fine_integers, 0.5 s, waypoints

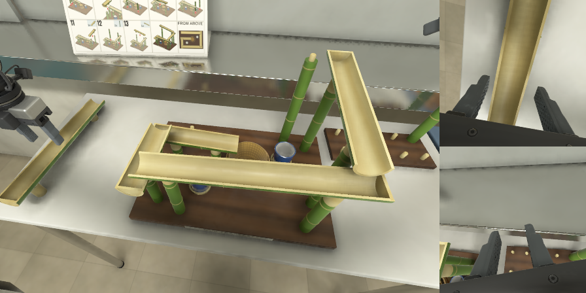R 590 -343 338, 69 20 -70, 28 -96 -1, 34. L 410 501 96, 0 0 -100, -1 -100 0, 64. Base. Head 8 52. Camera 115 10 512, 62 8 -78, 14 -99 0
58970,-34337,33778,-27646,-3917,-11682,3418,40989,50127,9610,-31405,186,56,6360,0,0,0,1356,8990

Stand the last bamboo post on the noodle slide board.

56870,-46566,32236,-27595,-4157,-11682,3469,40976,50133,9597,-31404,187,63,6360,-1,-1,0,1339,8980
